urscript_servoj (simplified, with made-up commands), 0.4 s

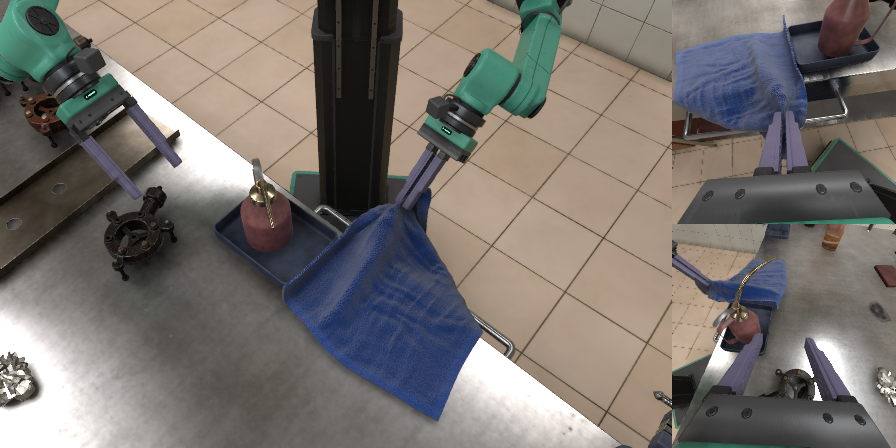R joints 9 73 -14 90 -64 59 -66, 490 -257 1045, 41 62 -67, 83 -55 0, 62. L joints -21 33 -2 119 -127 53 -33, 404 103 908, 52 -48 -70, -68 -74 0, 4. Torso joints 840. Camera 1001 34 1665, -58 -5 -81, -7 100 -1
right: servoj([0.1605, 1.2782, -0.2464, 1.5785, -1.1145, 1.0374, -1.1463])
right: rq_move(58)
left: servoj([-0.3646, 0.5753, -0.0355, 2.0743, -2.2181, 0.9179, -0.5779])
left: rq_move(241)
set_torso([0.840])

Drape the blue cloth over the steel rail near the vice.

right: servoj([0.1618, 1.2779, -0.2473, 1.5779, -1.1155, 1.0374, -1.1458])
left: servoj([-0.5864, 0.6801, 0.2477, 2.2325, -1.9735, 0.9452, -0.6526])
left: rq_move(249)
